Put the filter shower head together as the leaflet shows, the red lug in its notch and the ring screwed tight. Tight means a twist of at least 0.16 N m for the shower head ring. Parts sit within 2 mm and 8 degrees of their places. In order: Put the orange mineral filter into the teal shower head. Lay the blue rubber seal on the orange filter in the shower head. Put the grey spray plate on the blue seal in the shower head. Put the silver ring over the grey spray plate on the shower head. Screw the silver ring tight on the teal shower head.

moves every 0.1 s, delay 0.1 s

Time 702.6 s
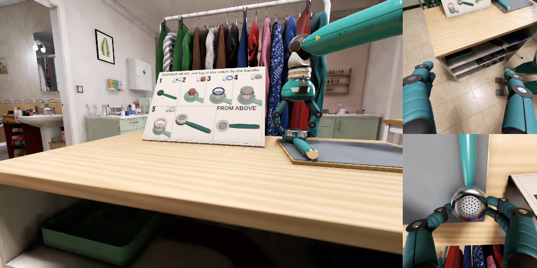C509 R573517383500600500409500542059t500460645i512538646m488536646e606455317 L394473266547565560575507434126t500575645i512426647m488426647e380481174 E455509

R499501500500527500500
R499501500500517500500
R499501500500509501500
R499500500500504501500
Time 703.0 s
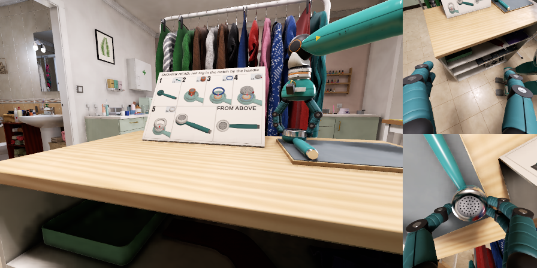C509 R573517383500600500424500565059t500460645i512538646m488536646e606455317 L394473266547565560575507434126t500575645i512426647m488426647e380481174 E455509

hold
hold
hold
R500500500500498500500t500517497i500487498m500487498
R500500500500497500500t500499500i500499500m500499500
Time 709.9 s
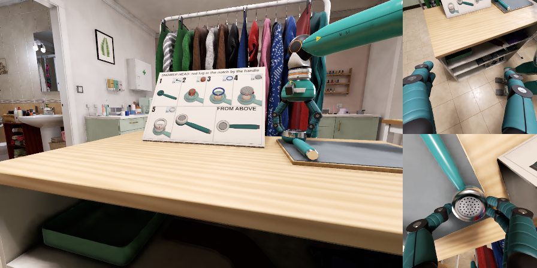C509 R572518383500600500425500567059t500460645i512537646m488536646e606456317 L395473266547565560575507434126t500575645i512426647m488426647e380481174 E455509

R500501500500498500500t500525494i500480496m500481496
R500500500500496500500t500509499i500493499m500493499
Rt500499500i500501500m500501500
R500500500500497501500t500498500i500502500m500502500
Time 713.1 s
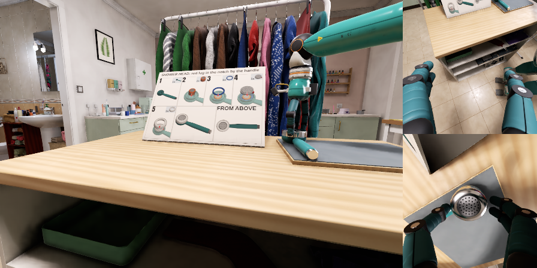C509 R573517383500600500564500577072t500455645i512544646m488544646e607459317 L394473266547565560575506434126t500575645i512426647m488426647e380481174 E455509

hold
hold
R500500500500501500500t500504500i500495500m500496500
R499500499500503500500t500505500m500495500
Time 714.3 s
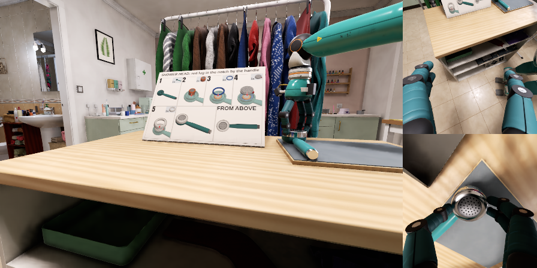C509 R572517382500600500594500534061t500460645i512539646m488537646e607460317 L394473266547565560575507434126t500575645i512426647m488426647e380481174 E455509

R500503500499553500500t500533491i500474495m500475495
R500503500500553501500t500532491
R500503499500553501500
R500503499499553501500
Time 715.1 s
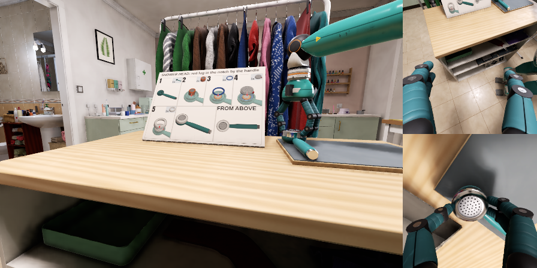C509 R572518382501600500539500408060t500461645i512538646m488537646e607457317 L394473266547565560575506434126t500575645i512426647m488426647e380481174 E455509

R499504499500553501500
R499504499500553501500
R499505499501553501500e501496498
R499506499502553501500
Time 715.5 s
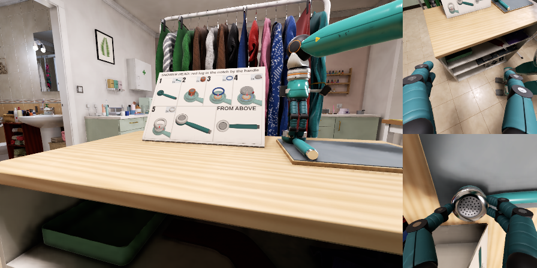C509 R571518383500600500461500408060t500461645i512538646m488537646e606457317 L394473266547565560575507434126t500575645i512426647m488426647e380481174 E455509

R499507499501553501500
R500508500501552501500
R500508500501548501500
R500507500500543501500
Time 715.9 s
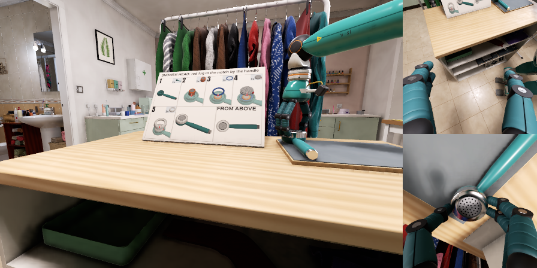C508 R572518383500600503406501465059t500460645i512537646m488536646e607456317 L394473266547565560575507434126t500575645i512426647m488426647e380481174 E455509

R500507500499535501500
R499507500499528500500
R499507500500523500500
R499507500500518501500
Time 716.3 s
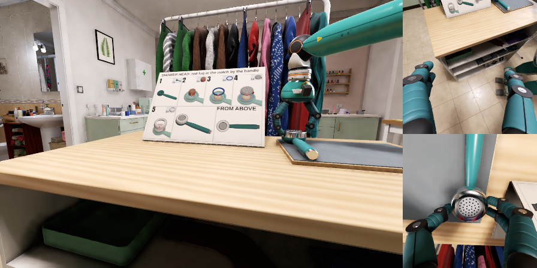C508 R572518383501600503403500524059t500460645i512537646m488536646e607456317 L394473266547565560575507434126t500575645i512426647m488426647e380481174 E455509

R499507500500514501500
R499507500500511501500
R499507500500507500500
hold
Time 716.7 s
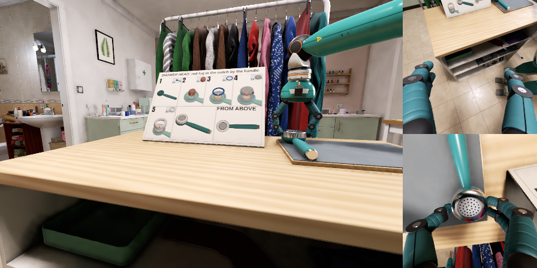C508 R572518383501600503409499542059t500460645i512537646m488536646e607456317 L394473266547565560575507434126t500575645i512426647m488426647e380481174 E455509

R499507500500502501500
R499507500500501501500
hold
hold
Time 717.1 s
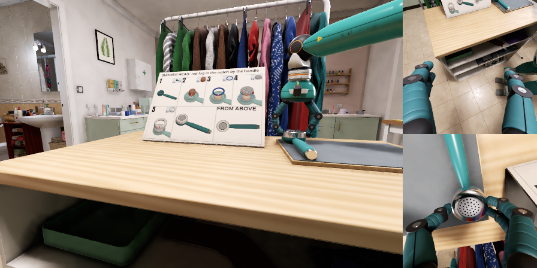C508 R572518383501600503410499544059t500460645i512537646m488536646e607456317 L394473266547565560575507434126t500575645i512426647m488426647e380481174 E455509

R499507500499504500500e499495499
R499507500499507500500e498496501
R499507500500508501500
R499507500500508501500
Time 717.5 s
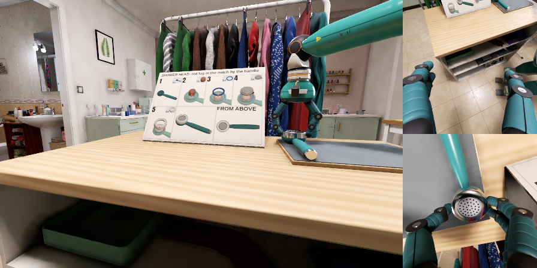C508 R572518383501600503413500549059t500460645i512537646m488536646e606455317 L394473266547565560575507434126t500575645i512426647m488426647e380481174 E455509

hold
hold
hold
R500505500499501501500t500517497i500487498m500488498
R500503501497501501500t500499500i500499500m500499500
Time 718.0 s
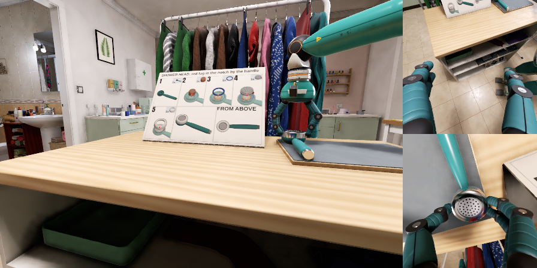C508 R572518383501600503416500554059t500460645i512537646m488536646e607455317 L394473266547565560575507434126t500575645i512426647m488426647e380481174 E455509

R499502501t500498500i500501500m500501500
R499500500t500498500i500503500m500503500
R500496499t500498500i500504500m500504500
R500491500t500494500i500509500m500510500
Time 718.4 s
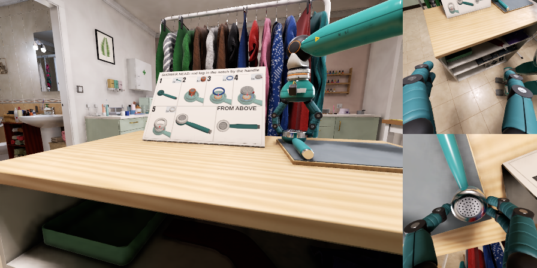C509 R572518383501600500416500555064t500457645i512539646m488538646e606455317 L394473266547565560575507434126t500575645i512426647m488426647e380481174 E455509

R500485500t500487500i500513500m500515500
R500480499501499500500t500490500m500512500
R499477496503497499500
R498476492506495498500t500499500
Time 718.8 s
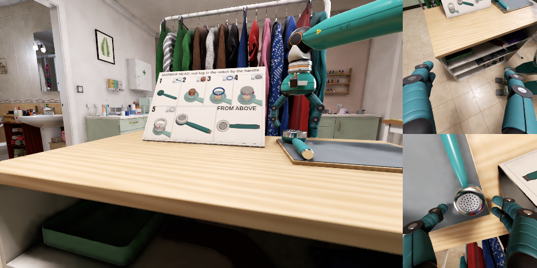C509 R572511383500600501416500554086t500447645i512550646m488551647e606455317 L394473266547565560575507434126t500575645i512426647m488426647e380481174 E455509

R498481487509493497500
R498487484511492496500
R498490484512491495500
R498491484512490495500e515504482
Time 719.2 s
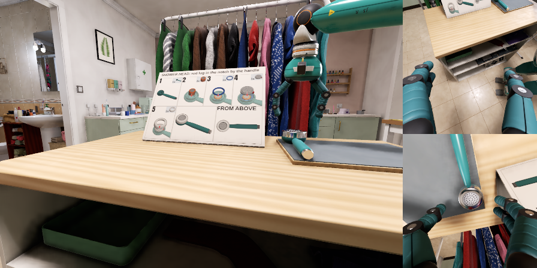C509 R571503378504599514411497545090t500446645i512553646m488553646e612458311 L394473266547565560575507434126t500575645i512426647m488426647e380481174 E455509

R497491483512490495500
R497491483512491496500
R498492485511492496500
R498493487509493496500
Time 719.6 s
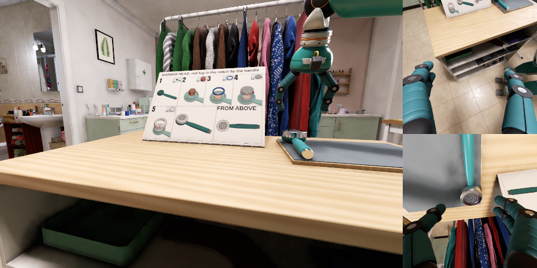C509 R570498370508593536405497530090t500446645i512553646m488553646e620462301 L394473266547565560575507434126t500575645i512426647m488426647e380481174 E455509

R498495489508493497500
R499496491506495498500
R500497494504496498500
R499498496503497499500
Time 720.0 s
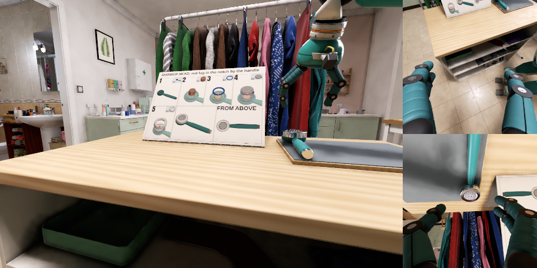C509 R569495366508588547402498521090t500446645i512553646m488553646e622464298 L394473266547565560575507434126t500575645i512426647m488426647e380481174 E455509

R499499498
hold
R500500500500500500500
R500500500
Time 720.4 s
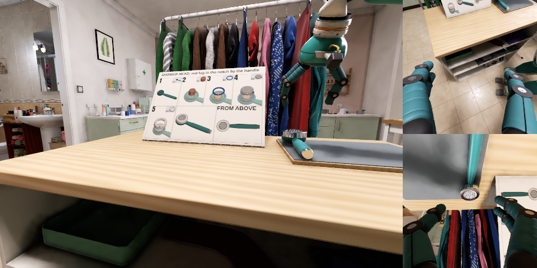C509 R569495365508587549402498519090t500446645i512553646m488553646e623464296 L394473266547565560575507434126t500575645i512426647m488426647e380481174 E455509

hold
hold
hold
hold
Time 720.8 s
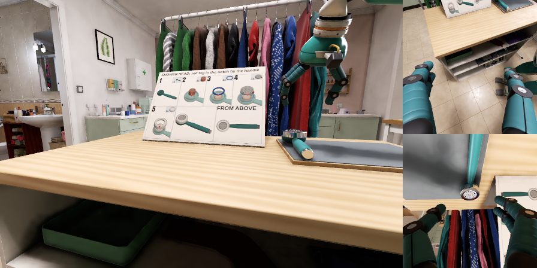C509 R569495365508587549402498518090t500446645i512553646m488553646e623464296 L394473266547565560575507434126t500575645i512426647m488426647e380481174 E455509

hold
hold
hold
hold
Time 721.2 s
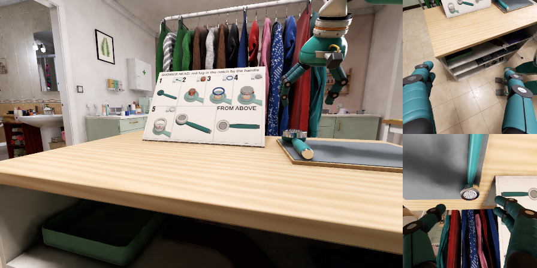C509 R569495365508587549402498518090t500446645i512553646m488553646e623464296 L394473266547565560575507434126t500575645i512426647m488426647e380481174 E455509

done
